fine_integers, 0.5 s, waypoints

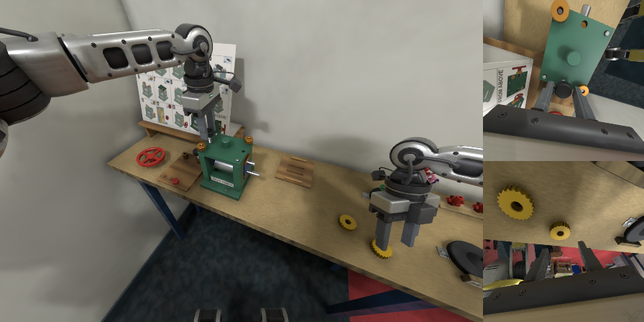R 255 -357 898, -50 -5 -87, 11 -99 0, 55. L 522 92 1027, 0 0 -100, -95 32 0, 37. Base. Camera 122 -1 1292, 72 -1 -70, -1 -100 0
25542,-35745,89783,30035,1587,-8070,5549,52161,9176,102650,18284,-25520,-57,3727,0,0,0

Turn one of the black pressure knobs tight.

25547,-35727,89749,30032,1590,-8076,5549,52160,9181,102650,29280,-11279,-35,3727,5,-3,-1
